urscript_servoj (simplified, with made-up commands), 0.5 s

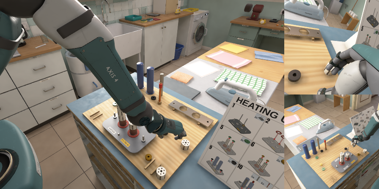R joints 22 33 124 -16 25, 552 -171 87, 17 21 -96, 74 -67 -1, 42, tips 15 19 124, 24 75 125, 7 76 125. Torso joints 709. Base. Camera 204 -392 592, 55 58 -60, 72 -69 -2
servoj([0.3883, 0.5814, 2.1559, -0.2800, 0.4404])
rq_move(144)
set_thumb([0.015, 0.019, 0.124])
set_index([0.024, 0.075, 0.125])
set_middle([0.007, 0.076, 0.125])
set_torso([0.709])
set_base([0.000, 0.000, 0.0000])

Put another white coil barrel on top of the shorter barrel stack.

servoj([0.4456, 0.6688, 1.9840, -0.1927, 0.3929])
set_thumb([0.015, 0.018, 0.124])
